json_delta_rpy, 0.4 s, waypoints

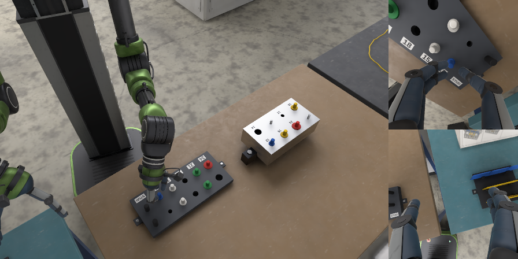R 645 -137 204, 53 2 -85, 14 -99 6, 126, tips 0 -75 146, 12 74 147, -12 74 147. L 593 179 68, 1 0 -100, 83 -56 0, 19, tips 0 19 145, 12 -17 147, -12 -18 146. Base. Camera 1017 153 896, -58 20 -79, 33 94 0

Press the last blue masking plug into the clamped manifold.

{"right": {"position": {"x": -0.1, "y": 0.1, "z": 0.0}}, "left": {"position": {"x": -0.1, "y": 0.7, "z": -29.6}, "rotation": {"roll": 0.2, "pitch": 0.5, "yaw": 0.0}, "grip": 0.10, "thumb": {"thumb_x": 0.0, "thumb_y": -3.0, "thumb_z": -0.5}, "index": {"index_x": 0.0, "index_y": 2.5, "index_z": -0.5}, "middle": {"middle_x": 0.0, "middle_y": 2.5, "middle_z": -0.5}}, "base": {"forward": 0.0, "left": -0.1, "turn_left": 0.0}}
